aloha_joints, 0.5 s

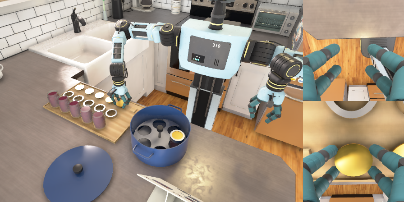R joints 67 90 -88 120 -101 72 -56, 360 -381 29, 0 0 -100, -4 -100 0, 44, tips 19 -30 131, 19 30 131, -19 30 131, -19 -30 131. L joints 120 86 -103 135 -76 101 -43, 330 298 220, 0 0 -100, -5 -100 0, 38, tips 18 27 131, 19 -27 131, -19 -27 131, -19 27 131. Torso joints 785. Base. Camera 1035 180 754, -68 -36 -64, -48 88 1
[2.097, 1.498, -1.791, 2.348, -1.330, 1.759, -0.757, 0.34, 0.018, 0.027, 0.131, 0.019, -0.027, 0.131, -0.019, -0.027, 0.131, -0.019, 0.027, 0.131, 1.175, 1.563, -1.534, 2.093, -1.760, 1.260, -0.976, 0.39, 0.019, -0.030, 0.131, 0.019, 0.030, 0.131, -0.019, 0.030, 0.131, -0.019, -0.030, 0.131, 0.785, 0.000, 0.000, 0.000]

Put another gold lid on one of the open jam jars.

[2.096, 1.497, -1.791, 2.347, -1.331, 1.758, -0.757, 0.34, 0.018, 0.027, 0.131, 0.019, -0.028, 0.131, -0.019, -0.027, 0.131, -0.019, 0.027, 0.131, 1.299, 1.402, -1.404, 1.900, -1.647, 1.486, -1.038, 0.36, 0.019, -0.029, 0.131, 0.019, 0.028, 0.131, -0.019, 0.029, 0.131, -0.019, -0.030, 0.131, 0.785, 0.000, 0.000, 0.000]
